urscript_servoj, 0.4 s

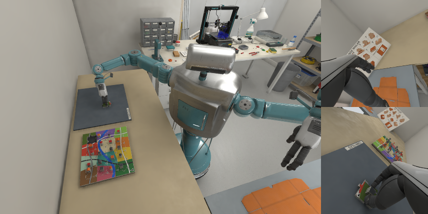R joints 107 104 -96 90 125 -73 -75, 382 -544 833, 0 0 -100, 59 81 0, 13, tips 15 27 124, 15 67 125, 6 43 74. L joints 65 105 3 115 111 -97 26, 360 421 1127, 0 0 -100, -100 0 0, 96, tips 15 12 123, 21 -106 124, 4 -106 125. Torso joints 159. Base. Camera 863 223 1578, -62 -40 -68, -58 81 5
servoj([1.8687, 1.8190, -1.6716, 1.5659, 2.1859, -1.2811, -1.3115]) # right
rq_move(222) # right
set_thumb([0.015, 0.027, 0.124]) # right
set_index([0.015, 0.067, 0.125]) # right
set_middle([0.006, 0.043, 0.074]) # right
servoj([1.1331, 1.8410, 0.0533, 2.0156, 1.9288, -1.6926, 0.4452]) # left
rq_move(0) # left
set_thumb([0.015, 0.012, 0.123]) # left
set_index([0.021, -0.106, 0.124]) # left
set_middle([0.004, -0.106, 0.125]) # left
set_torso([0.159])
set_base([0.000, 0.000, 0.0000])

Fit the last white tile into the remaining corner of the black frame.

rq_move(244) # right
set_thumb([0.015, 0.033, 0.124]) # right
set_index([0.016, 0.060, 0.125]) # right
